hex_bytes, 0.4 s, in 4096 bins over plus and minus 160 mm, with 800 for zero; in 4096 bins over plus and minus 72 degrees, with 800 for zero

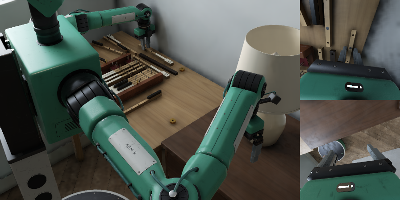R 217 765 762, 0 100 0, 49 0 -87, 110. L -79 1018 1805, 0 100 0, 78 0 63, 22. Base. Camera 1824, -3 61 79, 100 5 0

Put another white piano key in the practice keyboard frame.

8008008008008008000008027FF8538018007FACBF800800800
